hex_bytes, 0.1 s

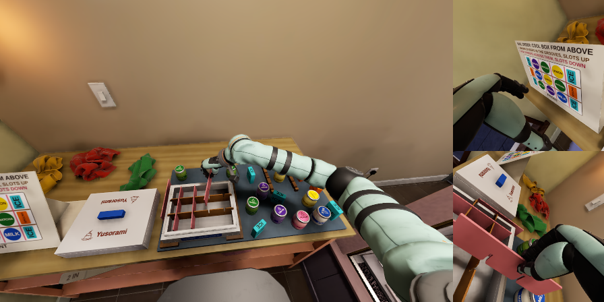R -62 475 358, -9 99 7, -96 -10 26, 0, tips 11 36 104, 18 43 105, 5 46 105. L -600 321 140, 0 100 0, 99 0 -16, 81, tips 13 10 103, 18 -89 104, 3 -90 105. Base. Camera 646, 0 69 72, 100 -1 0

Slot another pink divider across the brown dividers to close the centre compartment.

8AB7F280F7F58116DCFFF800800800800800800800800800800800800800800800000800800800800800800800800800800800800
